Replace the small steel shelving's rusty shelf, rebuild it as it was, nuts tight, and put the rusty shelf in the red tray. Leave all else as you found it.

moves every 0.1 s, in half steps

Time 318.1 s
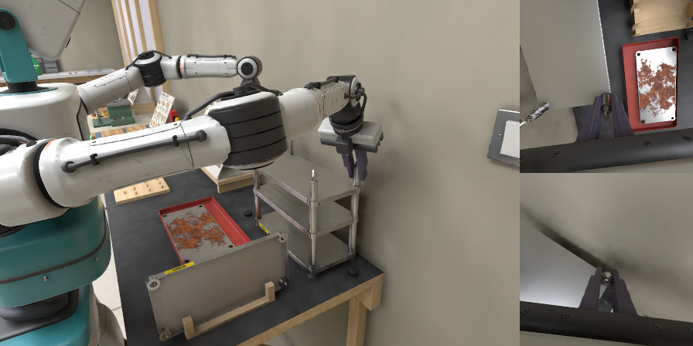C522 R559581435531585542580501440018e495524345 L492583483500600500412500453018e418514495

R500512500 L500514500
hold
hold
R503512501 L500514500
R503518503 L500522500
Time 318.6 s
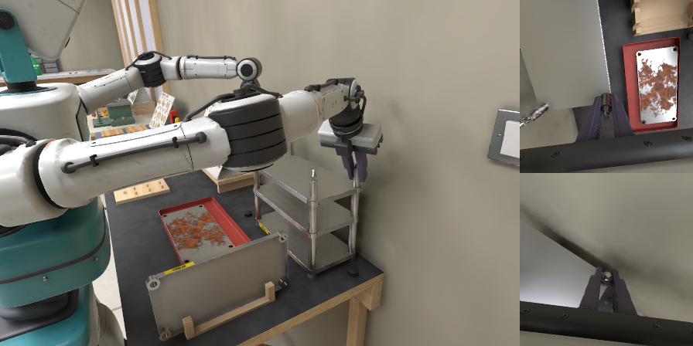C522 R559582435531585542580501440018e495525345 L492583483501600500412501453018e418514495

R503524503 L500530500
R504530505 L500536500
L500536500
R506530505
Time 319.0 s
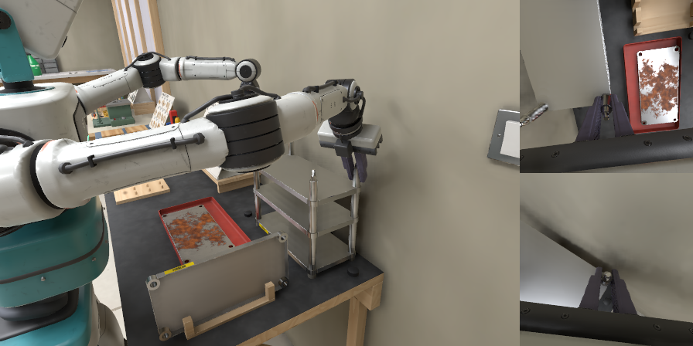C522 R559582435532585542580500440018e495525346 L492584483502600501412502453019e418515495

hold
R505530503
hold
R505528503 L500528500
R503522501 L500522500
R502514499 L500514500
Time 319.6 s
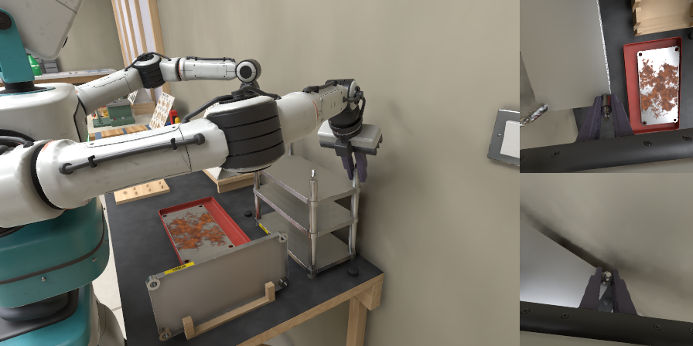C522 R559582435532585542580500440018e495525346 L492584483501600500412501453018e418515495

R502506499 L500506500
R499498498 L500498500
R499496498e500490500
Le501492496
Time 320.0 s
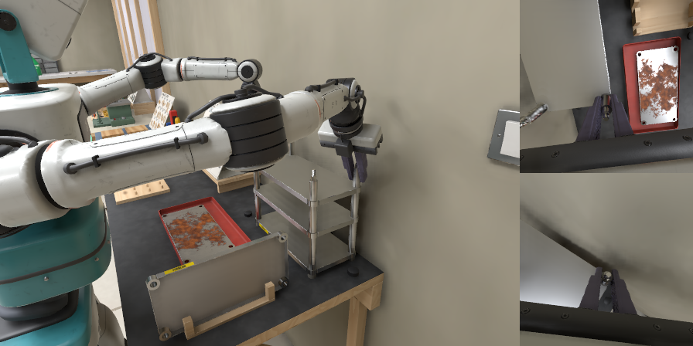C522 R559582435531586542580500440018e495524345 L492584483500600500412500453018e418515495

hold
hold
R499496498500500500518 L500498500500500500518
hold
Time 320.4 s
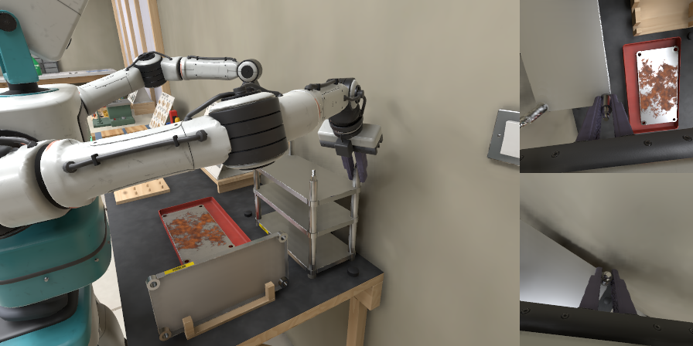C522 R559582435531586542580500440018e495524345 L492584483500600500412500453018e418514495

hold
hold
hold
hold
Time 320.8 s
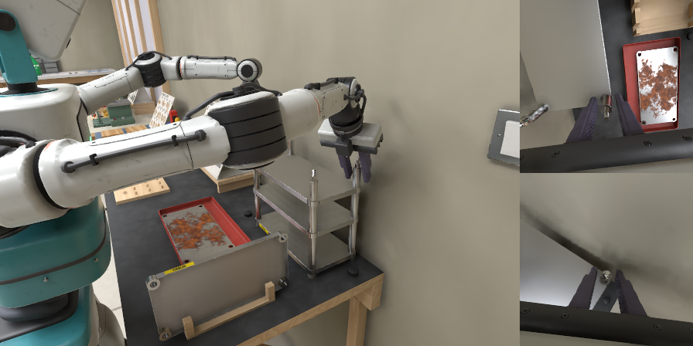C522 R559582435531585542580500440036e495524345 L492584483500600500412500453036e418514495

R501498502 L500498500
R501484502 L500484500
R500464500 L500464500
R499444498 L500444500
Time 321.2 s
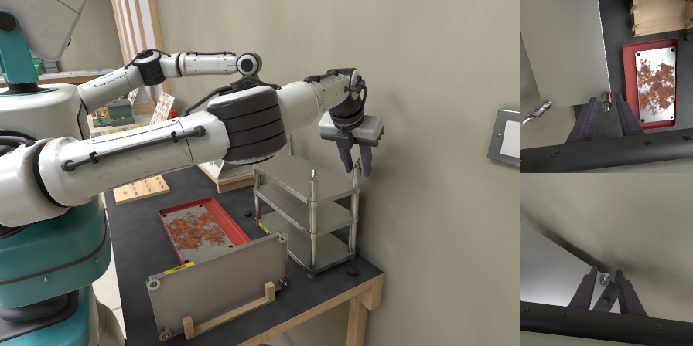C522 R559576435531585542580500440036e495522345 L492578483500600500412500453036e417513494

R500434500 L500432500
R500440500 L500440500
R497456499497496499500 L501454502499500498531e500478492
R490470495485470492500 L500468506495502489500e478484515
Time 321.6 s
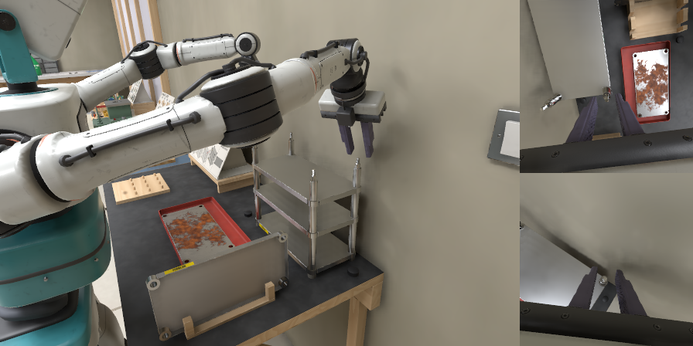C522 R558564435530586541583498444036e493517347 L492566483502600499412502453036e417508492

R478480490472440486500 L500474513489504478540e454494540
R466482485467426483500 L496482522486504475540e438504551
R457480482467424483500 L494484527483504474540
R451482476471424486500e492478496 L491486530485504473540
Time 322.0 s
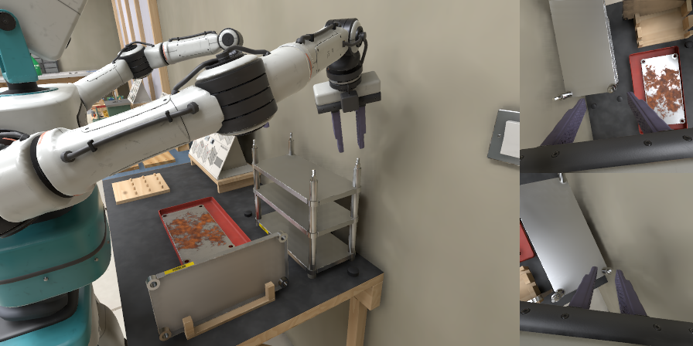C522 R550560431520592534598479498036e492514350 L491562489521597488412514455093e405508502

R446486473473422487500e496480487 L489488533485504473540
R442488468476420489500e500486481 L489486533485504473525
R439492467479420492500e502492479 L489486533485504473500
R437498467479420494500e502494479 L491488532485504473500
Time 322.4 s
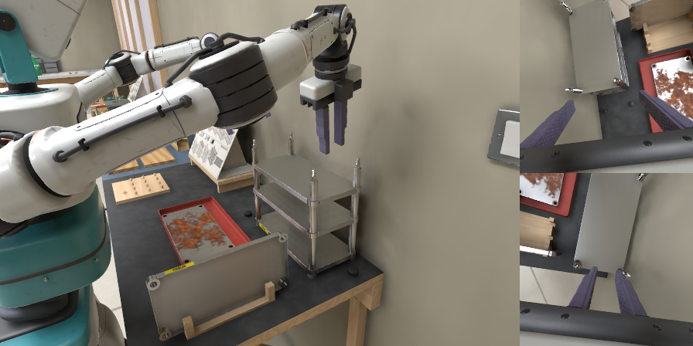C522 R537558424509596526578477558036e492511346 L489559496540589477415527455128e390514512

R437504465482418495500e504498478 L492488528487504477500
R436510463485418498500e504504474 L495492516491502486500
R435518459486420502500e504506474
R435524459489420504500
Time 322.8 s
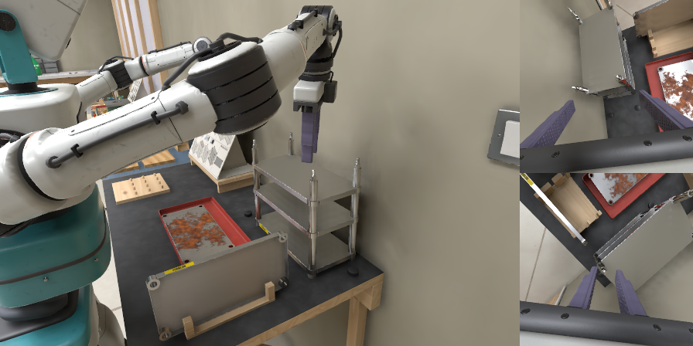C522 R523560416497599517528485595036e492511340 L488557499548583472417532455128e383518515

R433530458491420505500
R431538459492422509500
R430546457495424512500
R429558455497432516500e508532472
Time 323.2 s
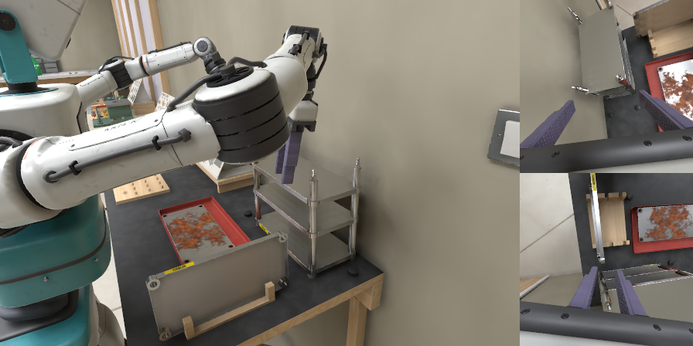C522 R507570407484598507471489595036e494517333 L488558499548583472417532455128e383518515

R431566454495444518500e507532475
R431570459491468519500
R433574460487488519500
R434578464485498519500
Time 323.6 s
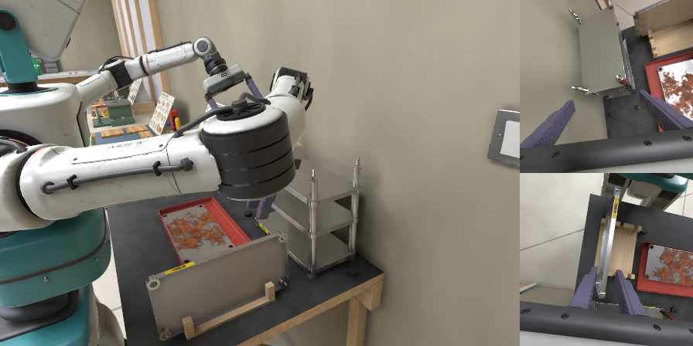C522 R492586397470595495452490587036e496525328 L488558499547583472417532455128e383517515

R436576470485500519500
R441564479488500516500e503528501
R452546486492500513500
R473524494
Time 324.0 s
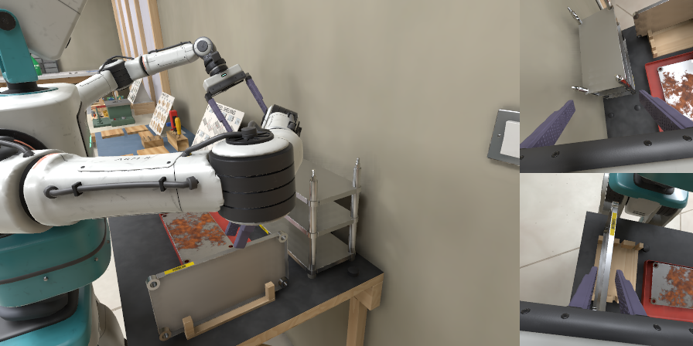C522 R480598393460591487453491588036e496532327 L488558499547583472417532455128e383517515

R491508499499500503500
hold
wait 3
L501500497
hold
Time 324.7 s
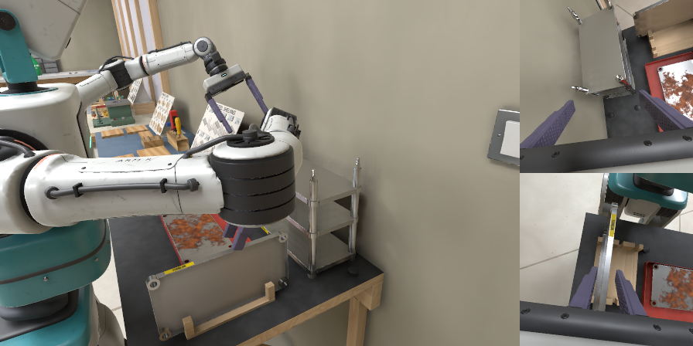C522 R480598393459590487453491588036e497533327 L488558499547583472417532455128e383517515

hold
hold
R494514500
R485532498
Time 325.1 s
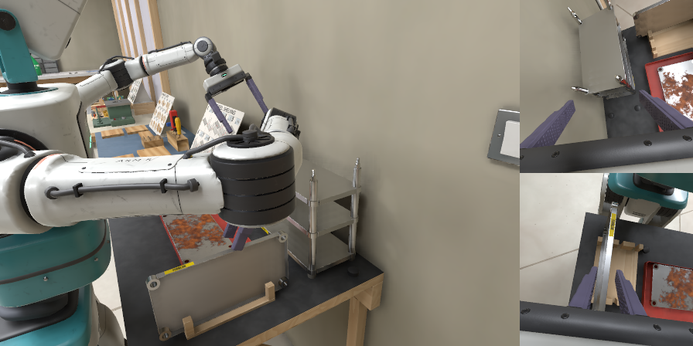C522 R479600393459591487453491588036e497534327 L488558499547583472417532455128e383517515

R477552493498498501500
R472566490
R467572489500500500500
R469570489e498528492
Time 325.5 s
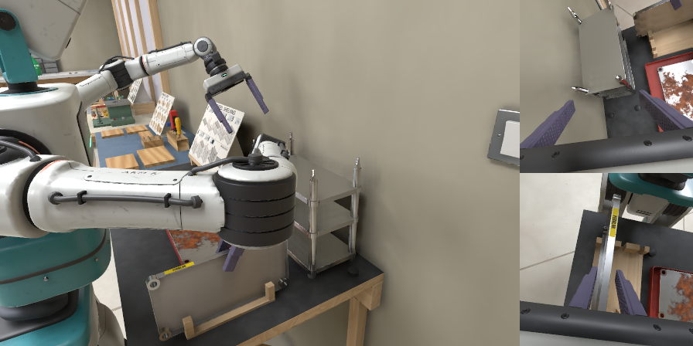C522 R473613391459590486453492588036e496540327 L488558499547583472417532455128e383517515

R474560489e498520494
R479548492
R486528496
hold
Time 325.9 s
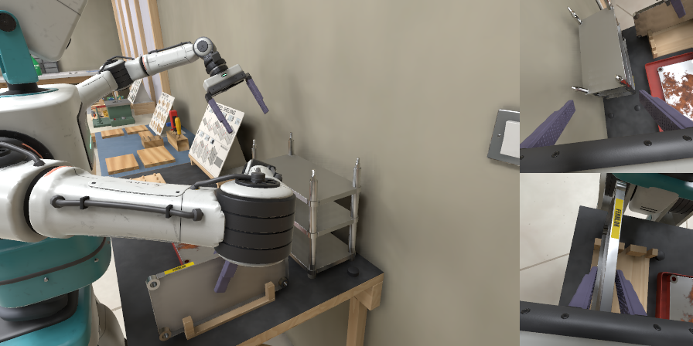C522 R469624390459590486453492588036e496545326 L488558499547583472417532455128e383518515

hold
R500500500500500500464
hold
hold
hold
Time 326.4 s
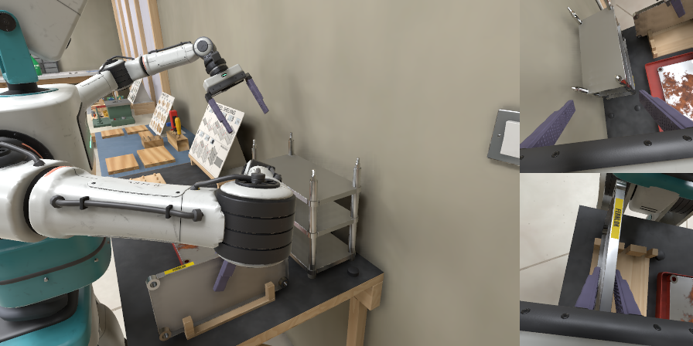C522 R468624390459590486453492588015e496545326 L488558498547583472417532455128e383518515

hold
hold
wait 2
R500488500
R500476500
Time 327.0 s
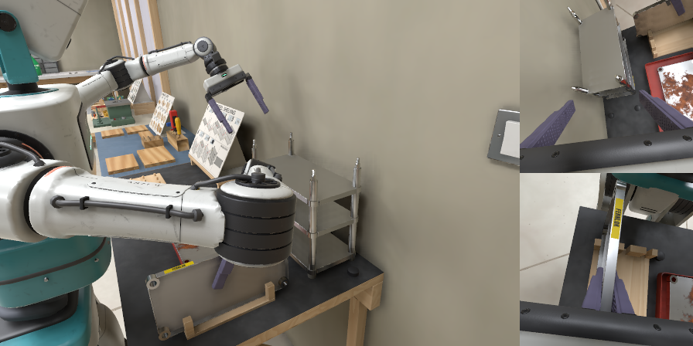C522 R468623390459590486453492588014e496544326 L488558499547583472417532455128e383518515

R501458502
R503444501
R503444501
R500456500
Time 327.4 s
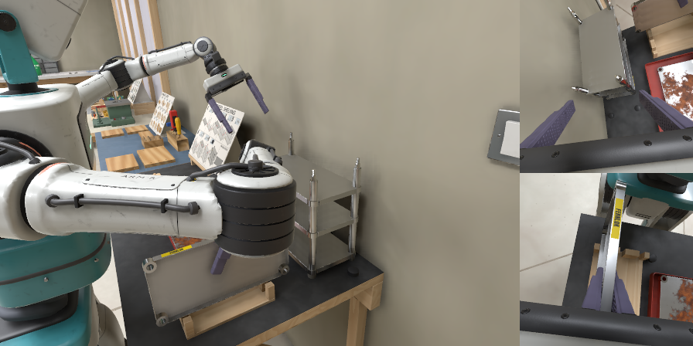C522 R469612390459590486453492588014e496540325 L488558499547583472417532455128e383518515

R500474500
hold
hold
hold
R500492500
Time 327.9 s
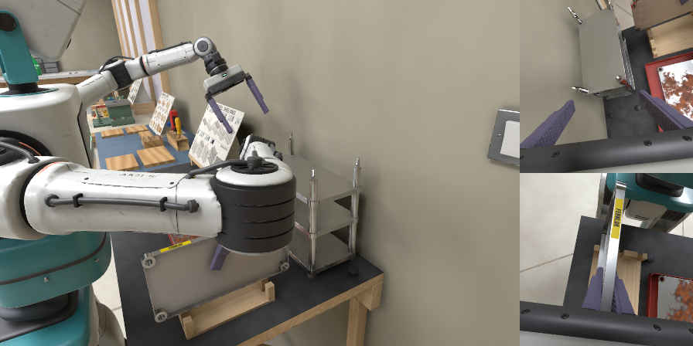C522 R469610390459590486453492588014e496539324 L488558499547583472417532455128e383518515

R500480500
R503448501e502470499
R503416503e499452498
R506398505
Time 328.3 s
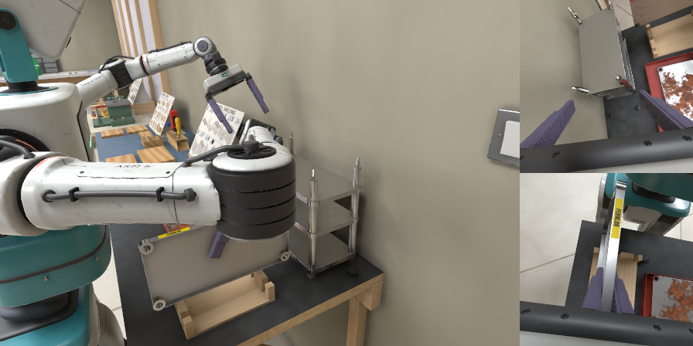C522 R469600390459590487453492588014e496533324 L488558498547583472417532455128e383517515

R509394503
R516394510500504500500
R521396514500510500500e495452510
R525402519499522498500e493452504
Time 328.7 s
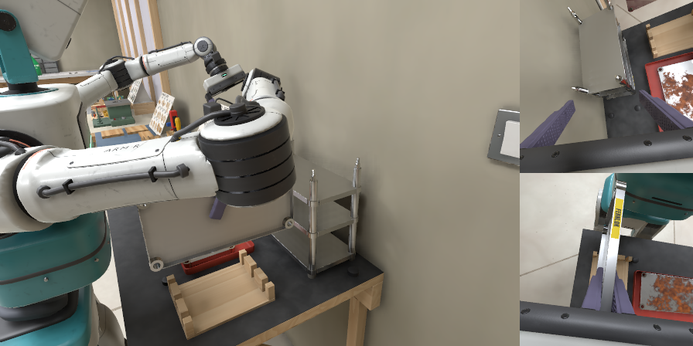C522 R472577392458590488456492590014e495524325 L488558499547583472417532455128e383518515

R527408525501530497500e492458502
R530420530502534499500e492460507
R531432532500536500500
R532442536500536500500
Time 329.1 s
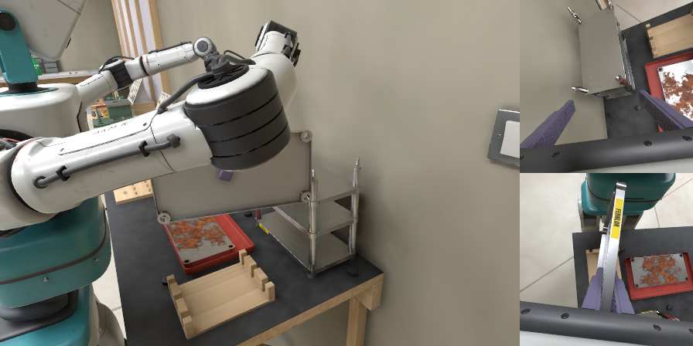C522 R479559398457590499481492598014e494515327 L488558498547583472417532455128e383518515

R531448539504534499500
R529456539512530498500
R529464539520528498500
R529470539522528497500
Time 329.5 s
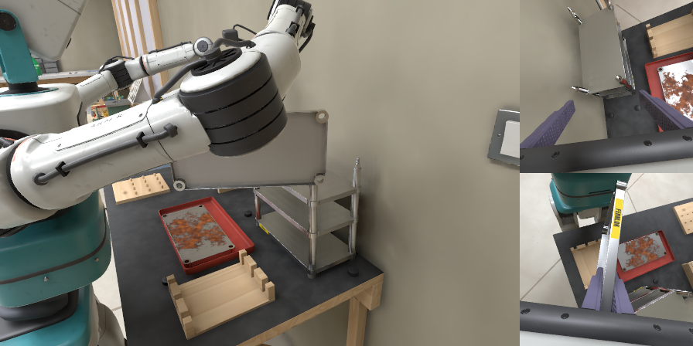C522 R485550407459590517505484599014e493513327 L488558499547583472417532455128e383518515

R527472540522528497500e496496474
R526476542524526497500e496496474
R528478542524526495500
R529478539523526493500
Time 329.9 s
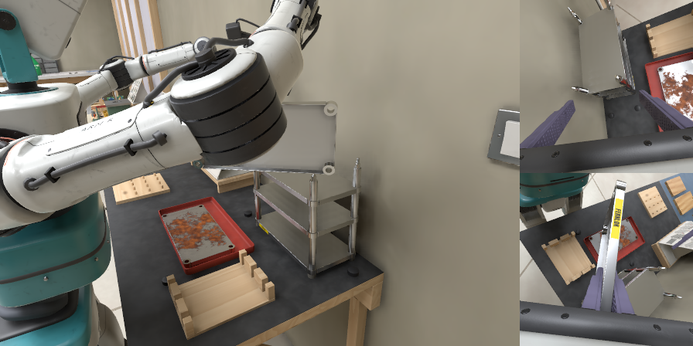C522 R492545416468586540525467591014e492513321 L488558499547583472417532455128e383517515

R527478540525524492500
R528482542524524490500
R528484542524524488500
R528486542524524488500e495502478
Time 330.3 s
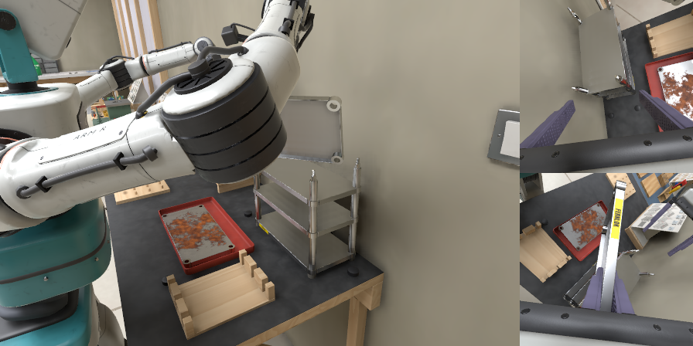C522 R498542425484578560538449577014e492515316 L488558499547583472417532455128e383517515

R528486542523524487500e495498483
R529488539522524485500e496498487
R529490539522522485500e497498490
R529490539522522483500
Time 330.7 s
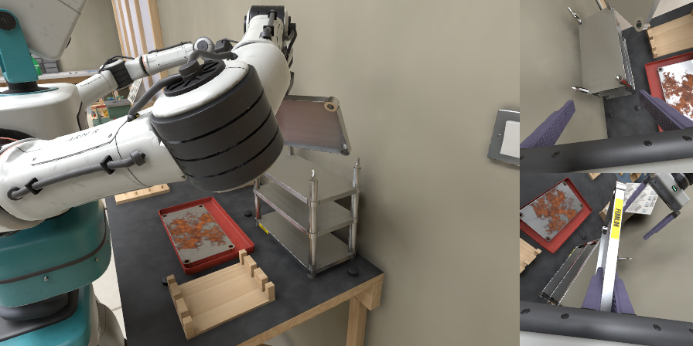C522 R505540435504567574545432558014e491515313 L488558499547583472417532455128e383517515

R527492540521522481500
R525494540521522481500
R525498538519520479500
R524500537518520478500
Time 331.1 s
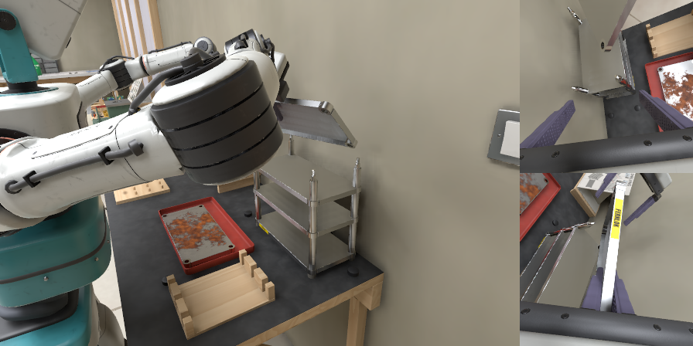C522 R511540443526552581542418539014e491513314 L488558499547583472417532455128e383517515

R524502537518520478500
R524506537518520476500
R524510537517520474500
R522512537517518474500e516542552
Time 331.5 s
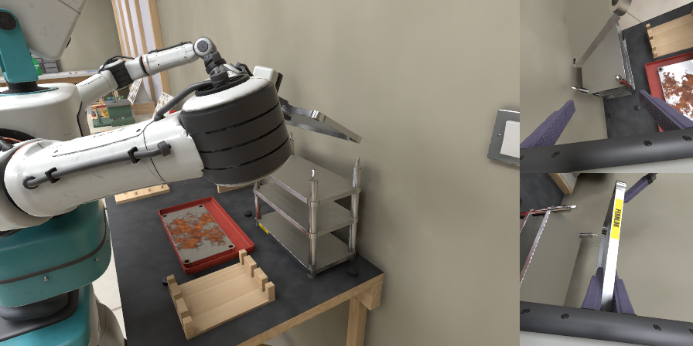C522 R517542452548534581531407521014e494519322 L488558499547583472417532455128e383517515

R521514535517516474500
R519520534516510472500
R517530534517504467500
R514544531517502467500
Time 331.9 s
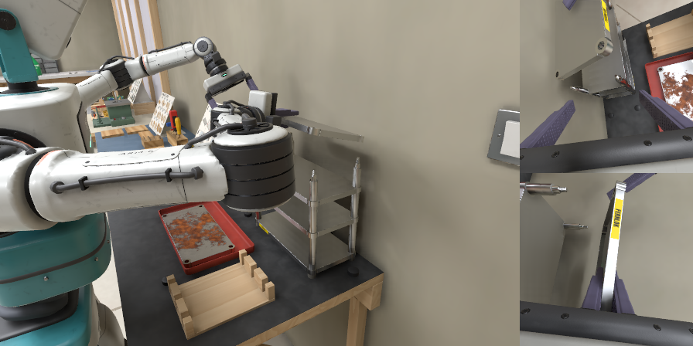C522 R521547460559512580512401506014e497533333 L488558499547583472417532455128e383517515

R508554527515500468500
R503554516512500471500e491578519
R500550506510500478500e490560514
R499528503507500487500
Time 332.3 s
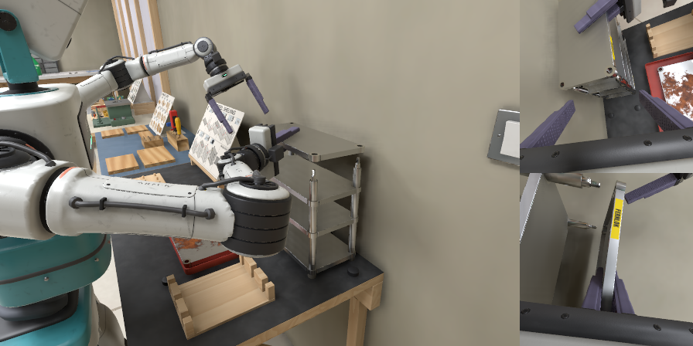C522 R522560464560492580492400496014e495551337 L488558499547583472417532455128e383517515

hold
hold
hold
R499500498
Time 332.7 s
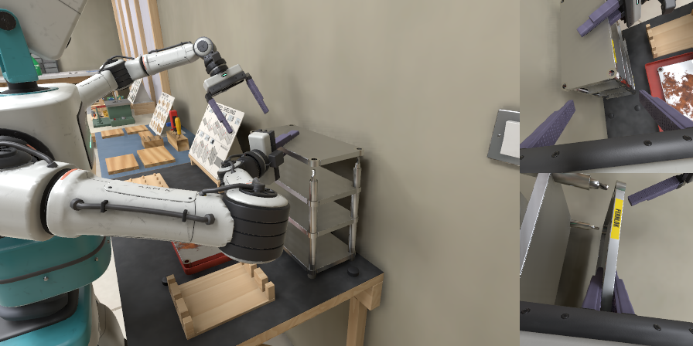C522 R522561464560490580491401495014e495553338 L488558499547583472417532455128e383517515

R497504497
R497510497
R499512498
R500514500
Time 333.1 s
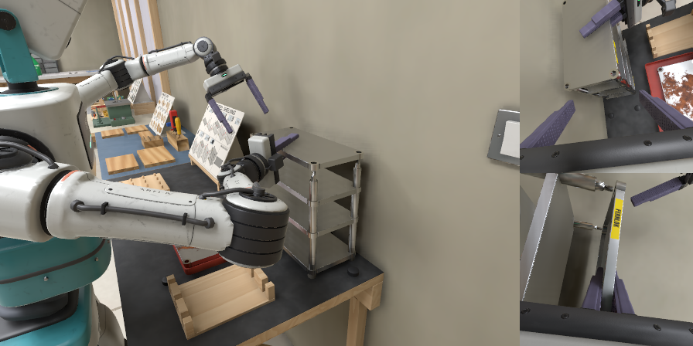C522 R522563464560490580491401495014e494554337 L488558499547583472417532455128e383517515

R498512501
R498504501499500496500
hold
hold
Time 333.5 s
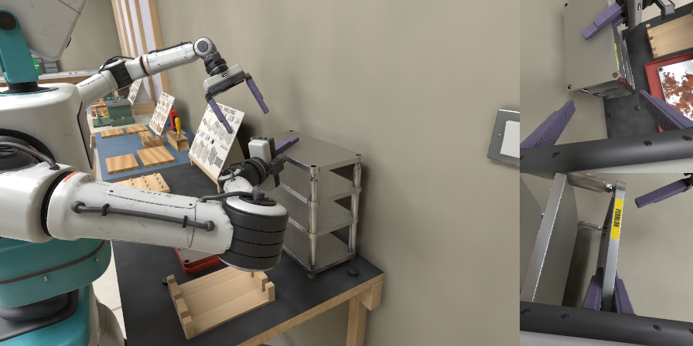C522 R522565464559490580490401496014e494556337 L488558499547583472417532455128e383517515

R499496498502500499500
R499498498
R500508500
R498516501
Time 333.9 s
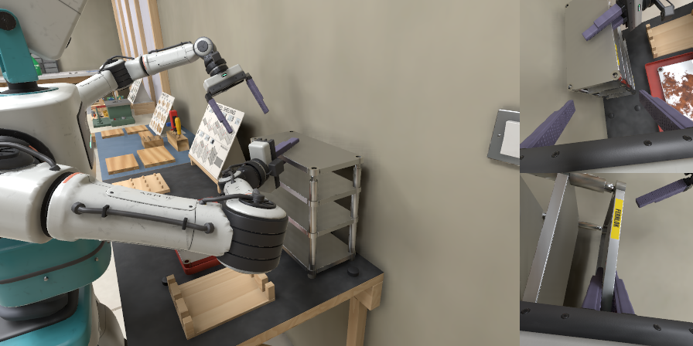C522 R522567464559490580490401495014e494556337 L488558499547583472417532455128e383517515

R498520501
R500516500
R499510498
hold
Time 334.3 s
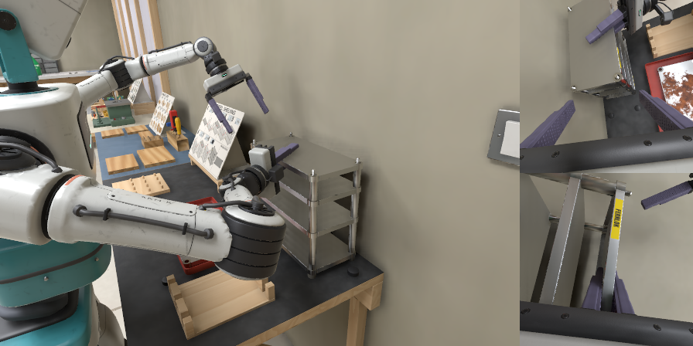C522 R522570464559489580490401494014e493559338 L488558499547583472417532455128e383517515

hold
R500500500500502500528
hold
hold
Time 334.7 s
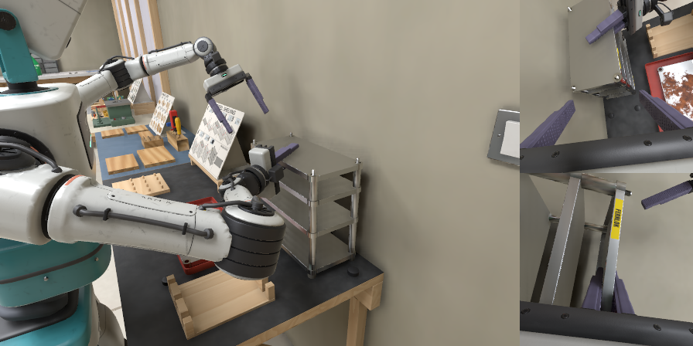C522 R522570464560489580489401494020e493559338 L488558499547583472417532455128e383517515

hold
R499502498498500501500
hold
R496502501500498500500 L501504502501498502487
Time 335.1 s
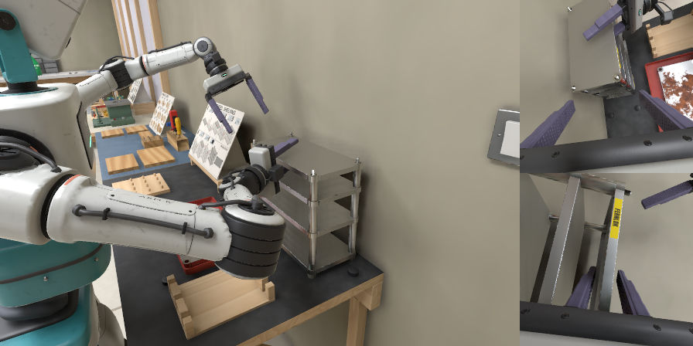C522 R522570464560490580489401495042e493559338 L488558499547583472417532455128e383517515

R475504501499490503500 L504526513495484506500
R454506502497482505500e505488482 L510552526490466509468
R440506502495476506500e506482479 L514574540485448513500
R430506503494472506500 L517588547481434514460
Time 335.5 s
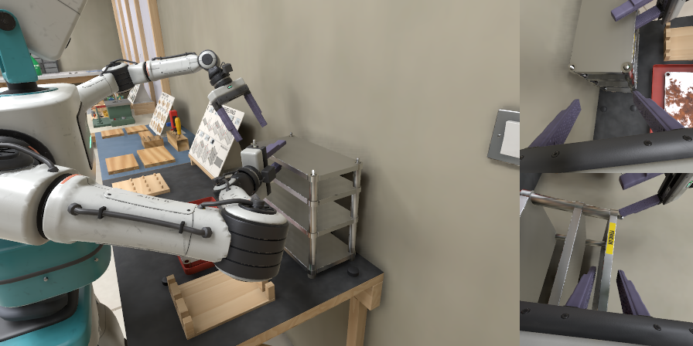C522 R511571464548494588494400496042e494557334 L491571505548585479433520429094e384520515

R427506502494470506500 L518594551479426513473
R427504502495470506500 L519596548478422511472e510514499
R434504502495472506500 L521594546479420507500e516510497
R446502500495478506500 L524592543478420505481e524516495
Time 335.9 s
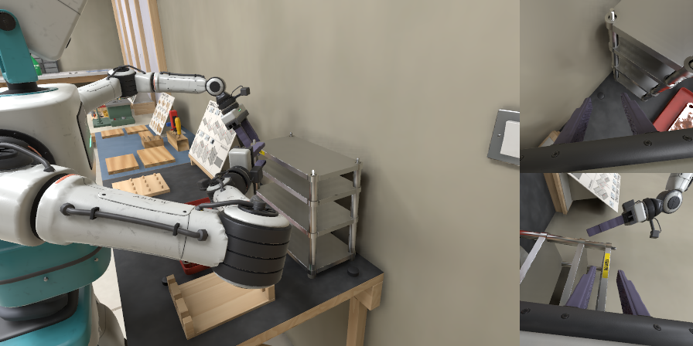C522 R496572464528499596499400500042e494555329 L495592516549587494484502401048e387524515

R462488499499498503500 L526594536479422500500e531518492
R480474496501520502500 L528596531482424497500
R490462495500528500500 L531596526488434495500
R501452491500530500500e505474542 L536596520496446493500
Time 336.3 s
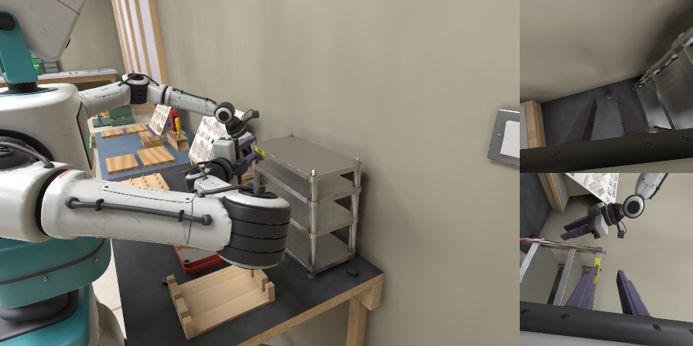C522 R492566463541500591500400500042e495552334 L502613522550586510537490408040e396529513

R508450491500530500500e503470549 L541596510508468493500
R513454496500530500500e499482551 L543592503517486495500
R521462502500528500500 L539578498518494497500e553556467
R524472503499524503500 L532558496514498498500e541548470
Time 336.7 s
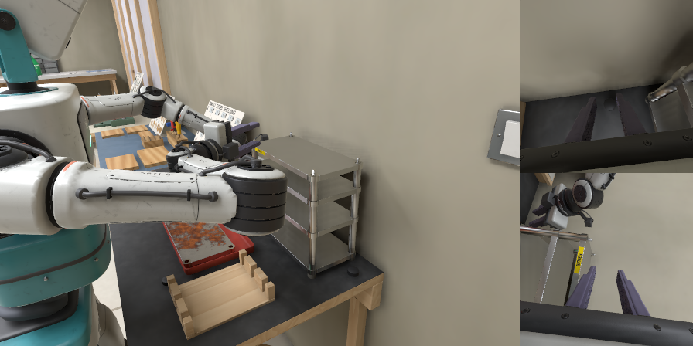C522 R495556463559500580500400500042e495547344 L511632522550583524547498412040e410539505

R518488497494512514500 L518532497508498500500e523524480
R510504484492502528500 L508508498
R507518462496504533500
R509528443500510534500
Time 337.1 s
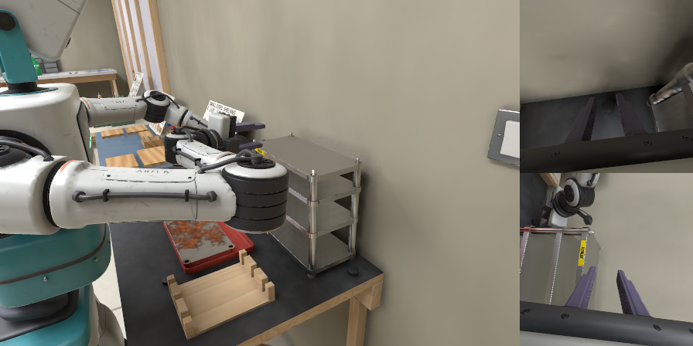C522 R498558457562516577521402503042e496545343 L512635522550582527547500412040e413542503

R515536426505516530500
R520542416507522529500e499526448
R523550411506524527500e497524442
R526554408506524525500e492526435
